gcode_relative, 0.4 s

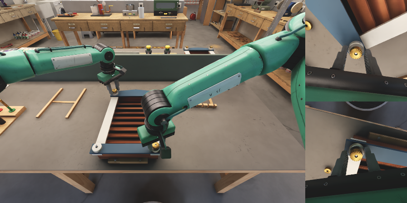R 362 -11 99, 2 0 -100, -39 92 -1, 36. L 683 214 100, 0 0 -100, -79 61 -1, 36. Base. Head 0 44. Camera 138 1 542, 72 0 -70, 0 -100 0

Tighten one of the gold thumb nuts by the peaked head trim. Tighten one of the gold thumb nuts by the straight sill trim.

T1 G91 G1 X-0.1 Y0.2 Z0.7 A-0.6 B0.8 C51.3 S36.2
T2 G91 G1 X0.1 Y0.1 Z0.1 A-0.1 B0.1 C51.7 S36.3
